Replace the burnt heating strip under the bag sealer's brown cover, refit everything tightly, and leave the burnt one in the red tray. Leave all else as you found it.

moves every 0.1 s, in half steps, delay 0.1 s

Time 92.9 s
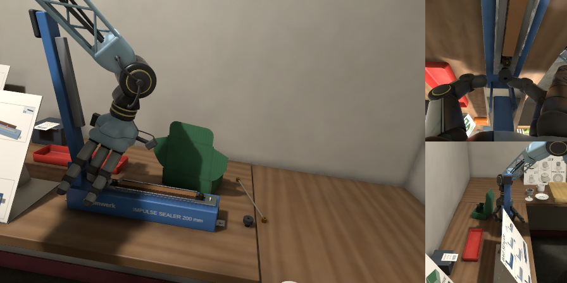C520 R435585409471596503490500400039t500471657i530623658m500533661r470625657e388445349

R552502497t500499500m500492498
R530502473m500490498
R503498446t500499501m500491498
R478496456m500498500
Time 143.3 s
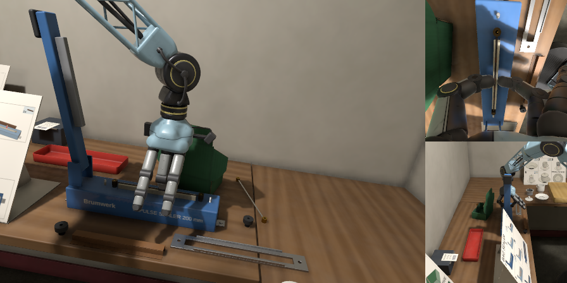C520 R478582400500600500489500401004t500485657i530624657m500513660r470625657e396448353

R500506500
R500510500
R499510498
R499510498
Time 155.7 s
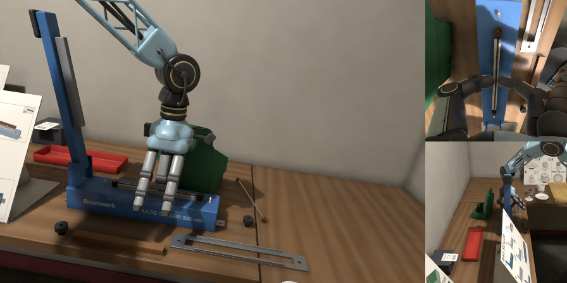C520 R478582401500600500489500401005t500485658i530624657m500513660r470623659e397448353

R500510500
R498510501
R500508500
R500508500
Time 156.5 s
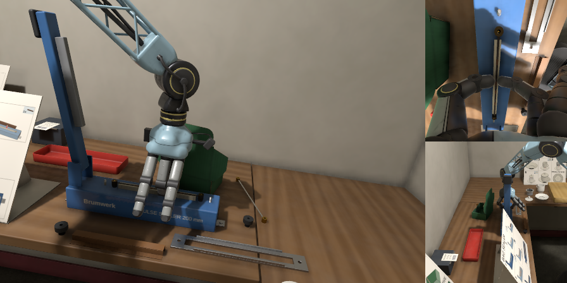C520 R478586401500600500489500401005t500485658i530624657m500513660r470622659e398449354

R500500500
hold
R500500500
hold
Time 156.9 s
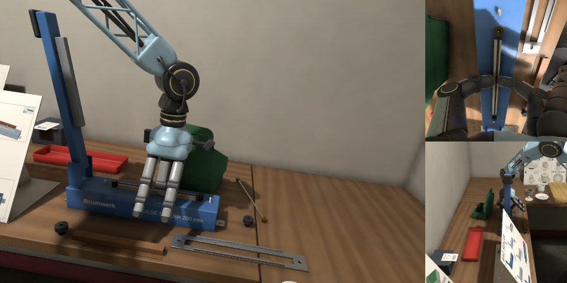C520 R478586401500600500489500401004t500485658i530624657m500512660r470622659e398450354

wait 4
R500502500t500501500
R500504500
R500506500m500499500r500502498
Rt500504500m500495500
hold
Rm500496501
Rt500498501m500500501
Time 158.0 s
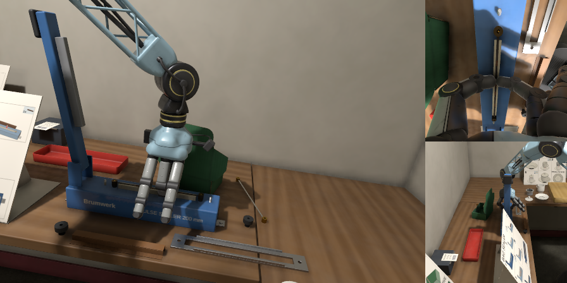C520 R478586401500600500489500401000t500488657i530624657m500509659r470621660e398450354

Rt500501499i500498502m500496498r500502498
R500504500t500504497i500493506m500491495r500498501
Rt500507496m500488493r500494505
Ri500492506r500493506
Ri500492506r500494504
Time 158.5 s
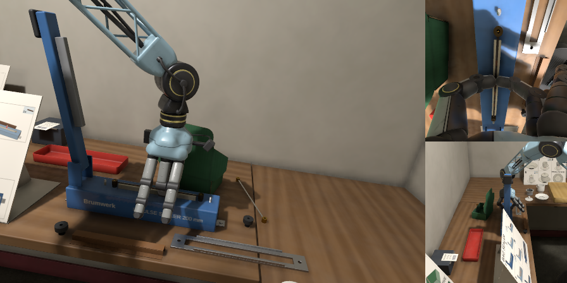C520 R478586401500600500489500401000t500488657i530620661m500509659r470616664e398450354

Ri500492506r500495503
Ri500492505r500495503
Ri500492505r500493504
R500500500i500492505r500492505
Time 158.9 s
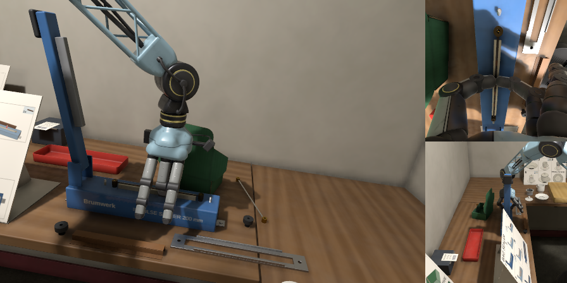C520 R478586401500600500489500401000t500488657i530611668m500509659r470609669e398450354

R500496500i500492505r500493504
R500492500i500492504r500494503
R500486500
R500484500
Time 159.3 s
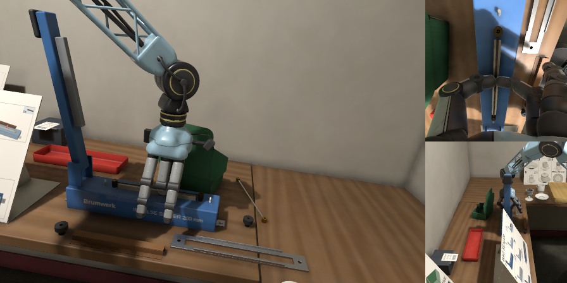C520 R478586401500600500489500401000t500488657i530601674m500509659r470601674e398449354

R500480500i500496501m500487493r500497501
R500476500
R500472500t500508496r500497501
R500470500
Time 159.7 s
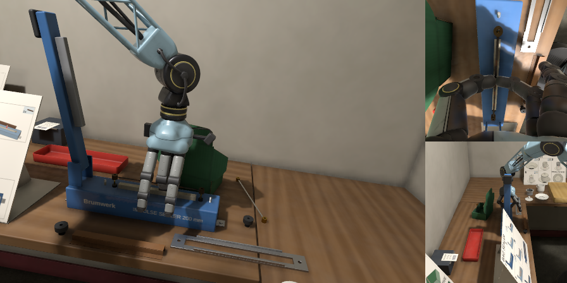C520 R478582401500600500489500401000t500488657i530595676m500508660r470597675e397447352

R502480499499500498500
hold
hold
R500500500
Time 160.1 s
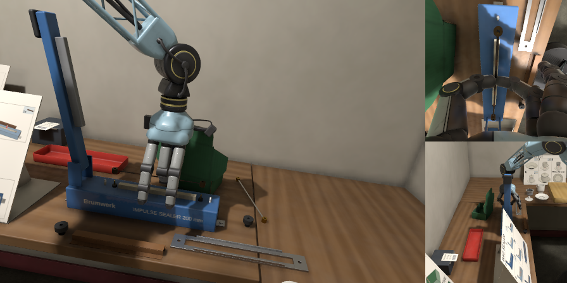C520 R478578400501600500489500401000t500488658i530594676m500508660r470595676e396445351

hold
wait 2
R500488500
R498472501501500502500
R493450508
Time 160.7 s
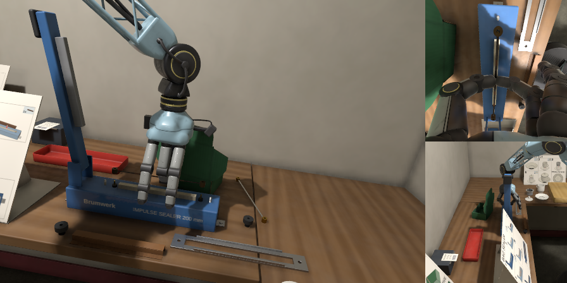C520 R478577400501600500489500401000t500488658i530594676m500508660r470595676e396445350

R487436516
R468428534
R452428549
R444428561
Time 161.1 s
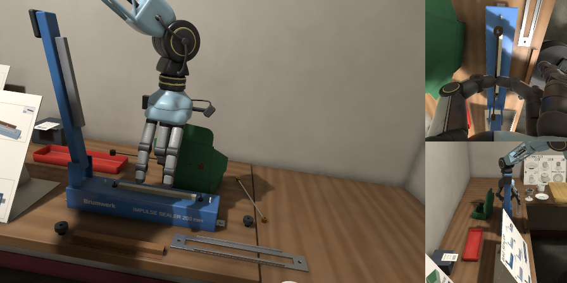C520 R475565404500600500489500401000t500488658i530594676m500508660r470595676e393440346

R442432565e462498492
R440434566e465502495
R438434566e472504497
R439436568e477506500
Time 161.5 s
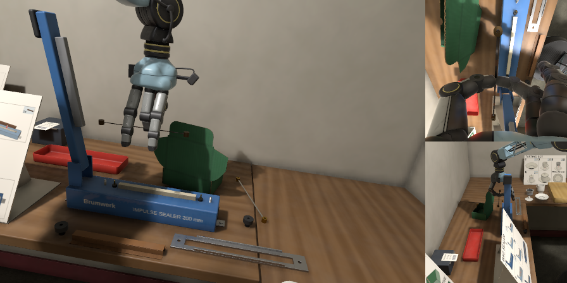C520 R463550417500600500489500401000t500488658i530594676m500508660r470595676e385439343

R443442572
R442450581
R443456585
R444464589
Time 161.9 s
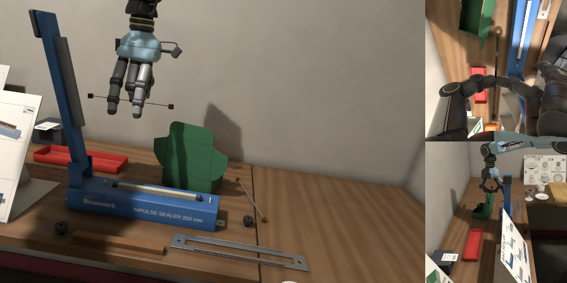C520 R450537432500600500489500401000t500488658i530594676m500508660r470595676e380441345

R442472591
R433486585502500499500
R424500577503500497500
R410516560503500495500e458538518
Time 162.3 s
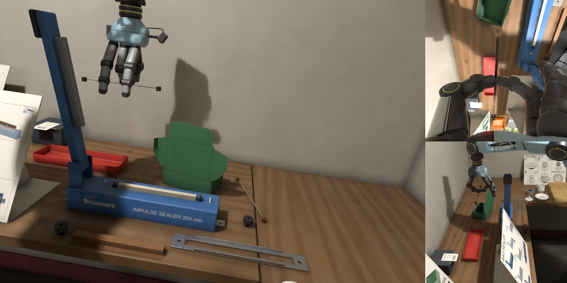C520 R437531451501600499489500401000t500488658i530594676m500508660r470595676e380449352

R404530544504500492500e441534509
R401542531504500489500
R411554523504500489500
R430564515502498493500
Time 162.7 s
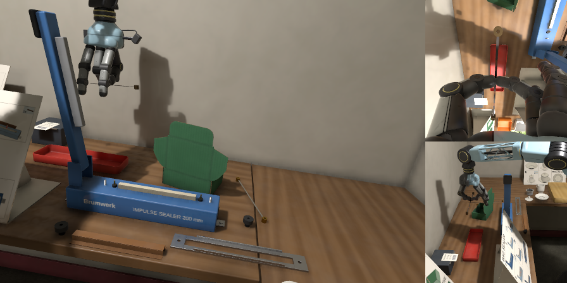C520 R418536461507600501489502401000t500488658i530594676m500508660r470595676e369457354

R449572510502498496500
R470576504502500496500
R481580502
R491582502
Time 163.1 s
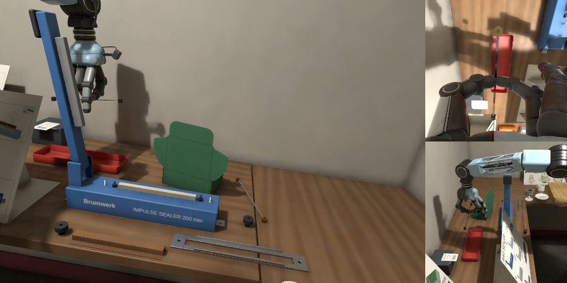C520 R406551464511599502490503401000t500488658i530594676m500508660r470595676e361464355

R500584500e486536514
R502582499
R499582498
R502578499
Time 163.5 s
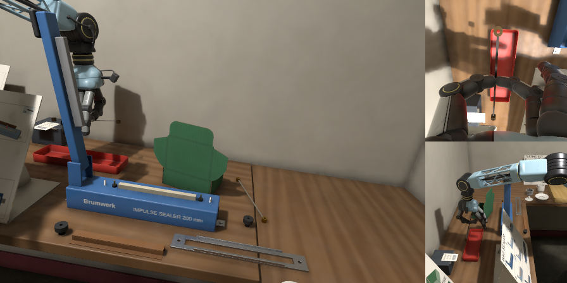C520 R405569464511599502490504401000t500488658i530594676m500508660r470595676e358471358

R502572499
R499556498
R500538497
R502518499
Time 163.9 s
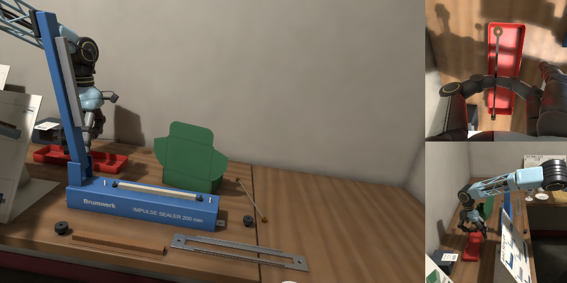C520 R405584464511599502490504401000t500488658i530594676m500508660r470595676e357477361

hold
hold
hold
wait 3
R495512497
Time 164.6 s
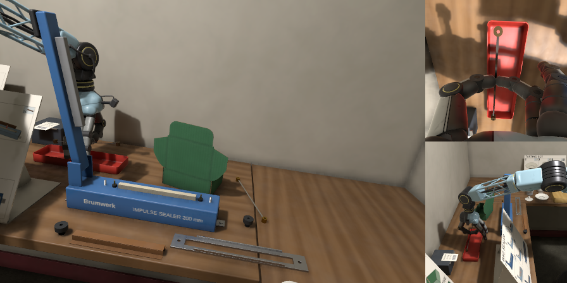C520 R405586464511599503490504401000t500488658i530594676m500508660r470595676e357478362

R489524496
R489536496499498498500
R493536498
R499532498
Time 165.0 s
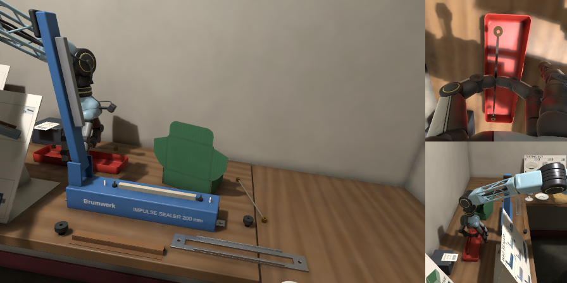C520 R403592463512599502490503401000t500488658i530594676m500508660r470595676e356480362

R500526500
R502522499
R500518500
hold
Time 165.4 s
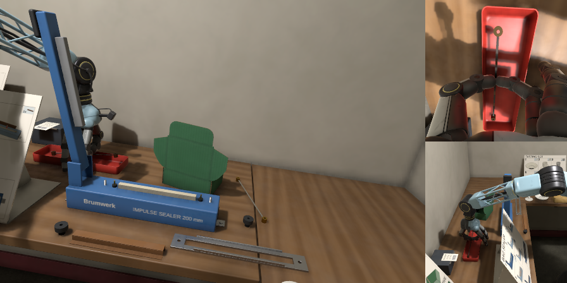C520 R403597463512599502491503401000t500488658i530594676m500508660r470595676e356483363

hold
Rt500507496m500490494
Rt500502499m500496498
Rt500499500m500501500
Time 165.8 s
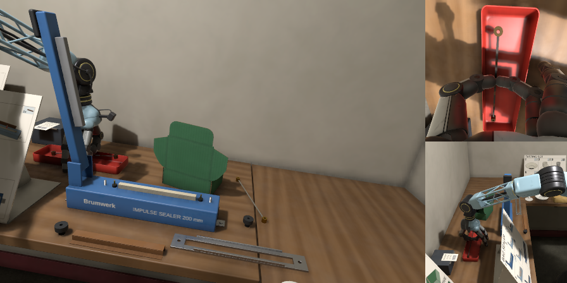C520 R403597463512599503491504401000t500488658i530594676m500508660r470595676e356484364

hold
Rt500498500m500501500
Rm500501500
Rt500495501i500502499m500503500r500502499
Rt500491501i500511495m500507500r500511494
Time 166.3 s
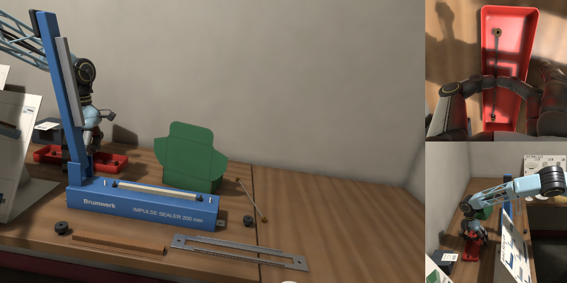C520 R403598463512599503491504401000t500488657i530594676m500510660r470595676e356484364

Rt500490501i500520489r500519489
Rt500491501r500520488
Ri500515490r500518488
Ri500512491r500511492
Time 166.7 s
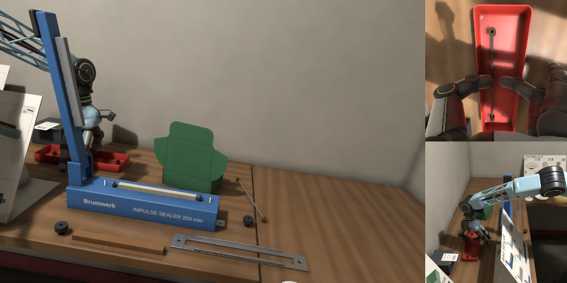C520 R403598463512599502491504401013t500480657i530611667m500516660r470612667e356484364

Ri500510493r500507494
R500490500t500499501i500507495
R500478500t500500501r500503498
R500466500t500501500i500501499
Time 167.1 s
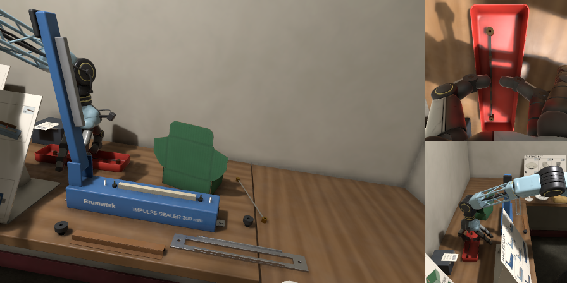C520 R403597463512599502491503401016t500477658i530624658m500517660r470623659e356483363

R500460500t500505498i500499501m500495497r500498501e495486491
R500444500t500503500i500501498m500500499r500499500
R500426500t500502499i500502498m500498499
R501404502t500502500i500503497m500502501r500503497
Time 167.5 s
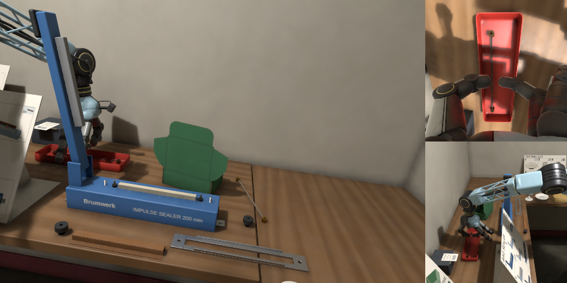C520 R403589463512599502491503401012t500479657i530623659m500514659r470620661e355480361

R500396500i500505496r500503497
R498390501r500503497
R501390502i500503497r500506494
R507390502500498500500e513462484
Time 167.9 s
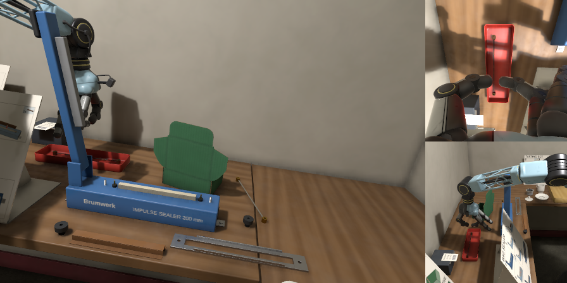C520 R403567463512599503491504401012t500481657i530624657m500516659r470618663e357470357

R516392500498494501500e519462485
R536402494497486503500e532462489
R562416491497478503500i500499501
R584444489498470504500
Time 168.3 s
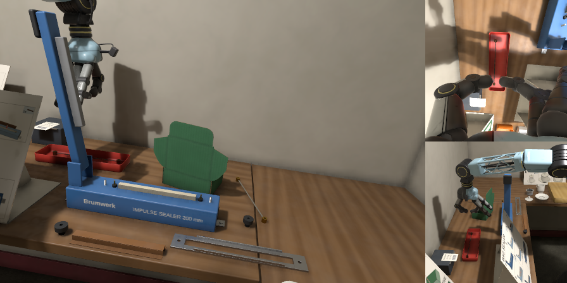C520 R406545463511599503496503400012t500481657i530625656m500516660r470619662e361461354

R591468488497464505500
R597488486497462505500
R597494486498462504500
R595496484498464504500
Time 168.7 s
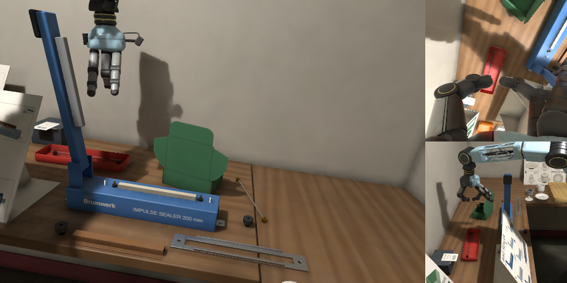C520 R425537460508600503520501402012t500481657i530624657m500516660r470619662e374454354

R595496484498464504500
R597498486497464505500
R597496486497462505500
R598498485497462503500e566504511
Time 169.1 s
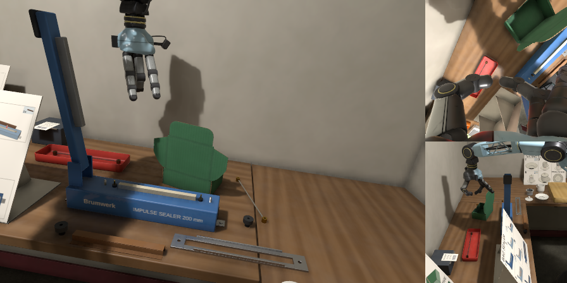C520 R444536457504600502546500411012t500481657i530624657m500516660r470619662e388452355

R597500483498464501500e562506509
R594500483500464503500e566506508
R597502483498464504500
R599504482500462503500
